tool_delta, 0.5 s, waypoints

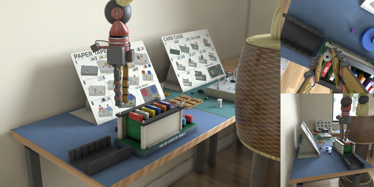R -68 366 1042, 0 100 0, 26 0 97, 22. Base. Camera 538, 0 32 95, 100 1 0

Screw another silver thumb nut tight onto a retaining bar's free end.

R500500508501500501478 B500500500
